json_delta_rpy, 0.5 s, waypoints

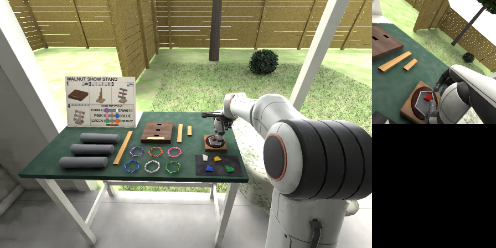R 717 29 57, 0 0 -100, 100 4 0, 15, tips 24 41 154, 25 92 157, 9 62 106, -14 57 93, -30 56 85. Base. Camera 29 160 618, 81 4 -58, 5 -100 0

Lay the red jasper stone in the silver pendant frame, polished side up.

{"arm": {"position": {"x": 3.2, "y": -0.7, "z": -21.1}, "rotation": {"roll": -0.4, "pitch": 0.0, "yaw": 0.0}, "thumb": {"thumb_x": -0.1, "thumb_y": 0.1, "thumb_z": 0.0}, "index": {"index_x": -0.2, "index_y": 0.3, "index_z": -0.3}, "middle": {"middle_x": -0.3, "middle_y": 0.2, "middle_z": -0.4}, "ring": {"ring_x": 0.0, "ring_y": 0.1, "ring_z": -0.8}, "little": {"little_x": 0.2, "little_y": 0.0, "little_z": 0.1}}, "base": {"forward": -0.2, "left": 0.0, "turn_left": 0.0}}
